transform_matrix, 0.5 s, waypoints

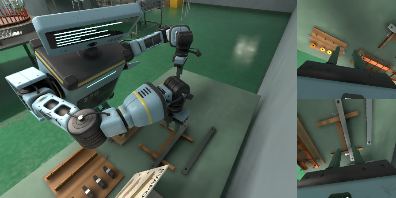R 543 41 141, 0 0 -100, 100 -1 0, 35. L 384 375 185, 0 0 -100, 25 -97 0, 40. Base. Camera 743 -355 674, -48 59 -65, 78 62 -2
right matrix: 0.014 1.000 -0.001 0.543 1.000 -0.014 -0.001 0.041 -0.001 -0.001 -1.000 0.141; gripper: 0.035
left matrix: 0.967 0.255 -0.002 0.384 0.255 -0.967 -0.002 0.375 -0.002 0.001 -1.000 0.185; gripper: 0.040
base: 0.000 0.000 0.000

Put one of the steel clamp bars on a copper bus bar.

right matrix: 0.005 1.000 -0.001 0.547 1.000 -0.005 -0.001 0.048 -0.001 -0.001 -1.000 0.065
left matrix: 0.967 0.255 -0.002 0.384 0.255 -0.967 -0.002 0.375 -0.002 0.002 -1.000 0.184
